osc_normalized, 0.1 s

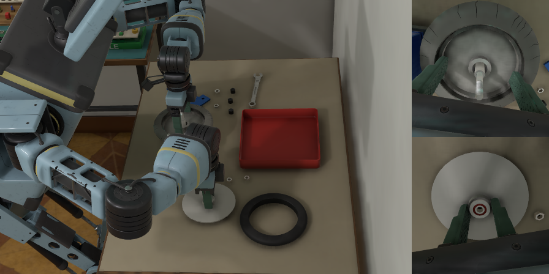R 466 -169 27, -1 0 -100, 1 100 0, 33. L 375 80 85, 0 0 -100, 11 99 0, 93. Base. Camera 678 -1379 1322, -12 74 -66, 99 9 -9

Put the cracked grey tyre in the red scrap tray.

[0.000, 0.000, 0.000, 0.000, 0.000, 0.000, 1.00, 0.000, 0.000, 0.000, 0.000, 0.000, 0.000, -0.94, 0.000, 0.000, 0.000]
